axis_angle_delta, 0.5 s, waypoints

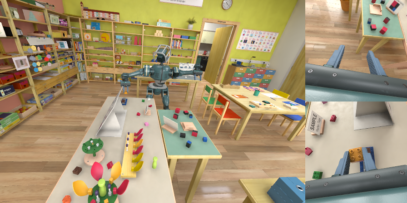R 540 -456 141, 70 11 -71, 13 -99 -2, 30. L 416 409 303, 74 -11 -67, -16 -99 -1, 56. Base. Camera 1901 -307 695, -89 11 -44, 8 99 9

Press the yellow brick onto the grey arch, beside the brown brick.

right position: -0.7 -1.0 -2.1; rotation: 0.00 0.01 -1.00 3.7; gripper: 0.0
left position: 0.0 -0.1 -0.1; rotation: -0.24 -0.33 -0.91 0.2; gripper: 5.5
